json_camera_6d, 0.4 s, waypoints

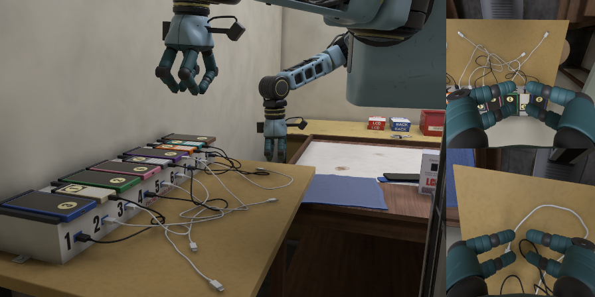R 158 42 1122, 6 97 23, -22 24 -95, 13, tips 19 -14 109, 19 15 109, -19 15 109, -19 -14 109. L -60 -87 649, -6 96 27, -36 23 -90, 12, tips 19 15 109, 19 -14 109, -19 -14 109, -19 14 109. Base. Camera 1199, -1 -97 -24
{"right": {"position": [0.158, 0.042, 1.122], "rotation": [0.973, -0.008, -0.230, -0.222, 0.238, -0.946], "gripper": 0.013, "thumb": [0.019, -0.014, 0.109], "index": [0.019, 0.015, 0.109], "middle": [-0.019, 0.015, 0.109], "ring": [-0.019, -0.014, 0.109]}, "left": {"position": [-0.060, -0.087, 0.649], "rotation": [0.931, 0.149, -0.332, -0.359, 0.229, -0.905], "gripper": 0.012, "thumb": [0.019, 0.015, 0.109], "index": [0.019, -0.014, 0.109], "middle": [-0.019, -0.014, 0.109], "ring": [-0.019, 0.014, 0.109]}, "base": [0.000, 0.000, 0.000]}

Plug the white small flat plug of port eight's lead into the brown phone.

{"right": {"position": [0.141, 0.036, 1.126], "rotation": [0.981, 0.012, -0.192, -0.190, 0.239, -0.952], "gripper": 0.013, "thumb": [0.019, -0.014, 0.109], "index": [0.019, 0.015, 0.109], "middle": [-0.019, 0.015, 0.109], "ring": [-0.019, -0.014, 0.109]}, "left": {"position": [-0.059, -0.087, 0.649], "rotation": [0.932, 0.149, -0.332, -0.359, 0.230, -0.905], "gripper": 0.013, "thumb": [0.019, 0.015, 0.109], "index": [0.019, -0.014, 0.109], "middle": [-0.019, -0.014, 0.109], "ring": [-0.019, 0.014, 0.109]}, "base": [0.000, 0.000, 0.000]}
